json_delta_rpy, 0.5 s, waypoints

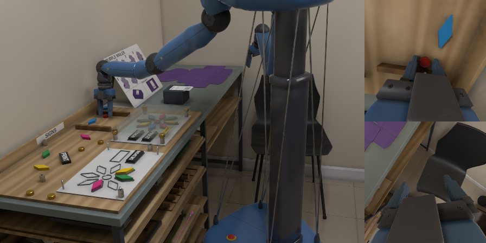R 442 -469 971, 41 -28 -87, -29 -94 17, 94. L 655 420 853, -9 15 -98, 86 51 0, 41. Base. Camera -1111 1428 1533, 71 -61 -35, -66 -75 -5

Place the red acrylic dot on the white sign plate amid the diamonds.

{"right": {"position": {"x": -0.1, "y": -0.1, "z": 0.0}}, "left": {"position": {"x": 0.4, "y": 0.4, "z": -2.6}, "rotation": {"roll": 0.0, "pitch": -0.1, "yaw": 0.0}, "grip": 0.24}, "base": {"forward": 0.1, "left": 0.0, "turn_left": 0.0}}
